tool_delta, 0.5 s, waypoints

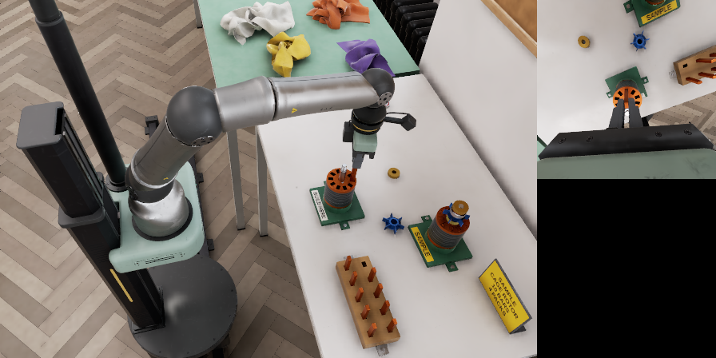R 210 789 668, 0 100 0, -10 0 -99, 7. Base. Camera 976, 0 79 61, 100 0 0

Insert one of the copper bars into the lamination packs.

R500500511500500500493 B500500500
